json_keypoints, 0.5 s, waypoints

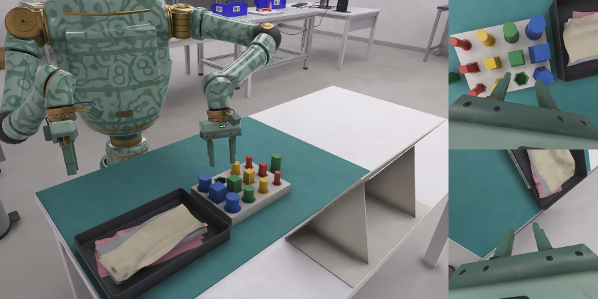R 496 -158 907, 34 0 -94, 94 0 34, 39. L 511 237 858, 26 -2 -97, -7 -100 0, 51. Base. Camera 1296 -50 1367, -82 30 -49, 34 94 1
{"right": {"points": [455.0, -158.6, 1019.7, 467.8, -158.1, 896.8, 523.6, -158.3, 916.8]}, "left": {"points": [479.3, 239.0, 973.6, 508.3, 201.6, 857.8, 512.9, 272.1, 857.7]}, "base": [0.0, 0.0, 0.000]}

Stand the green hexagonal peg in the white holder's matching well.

{"right": {"points": [455.0, -158.7, 1019.4, 467.7, -158.3, 896.4, 523.4, -158.5, 916.5]}, "left": {"points": [441.4, 425.6, 964.4, 480.7, 398.9, 848.6, 462.5, 467.0, 848.3]}, "base": [-0.1, 0.1, 0.000]}
